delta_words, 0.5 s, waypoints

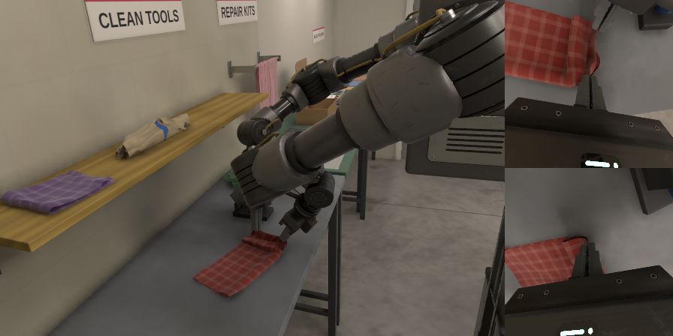R -33 595 978, -9 99 -9, 65 13 75, 2. L 49 593 910, -43 84 33, 64 2 77, 2. Base. Camera 637, -3 38 92, 100 8 0

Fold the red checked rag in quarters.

R left 12 up 28 near 14 tipleft 1 close 2 L left 12 up 30 near 14 tipaway 4 cw 1 close 1 B500500499
